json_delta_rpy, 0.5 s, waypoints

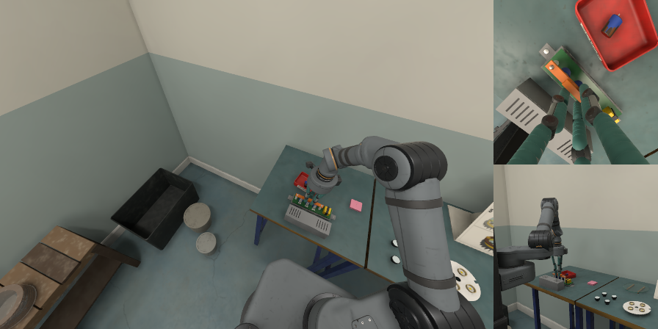R 485 131 65, 0 0 -100, 100 -1 0, 20. Camera 7 205 807, 55 30 -78, 48 -88 0

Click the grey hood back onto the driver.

{"arm": {"position": {"x": 0.1, "y": 0.0, "z": 1.8}, "rotation": {"roll": 0.0, "pitch": 0.2, "yaw": -0.1}, "grip": 0.25}}
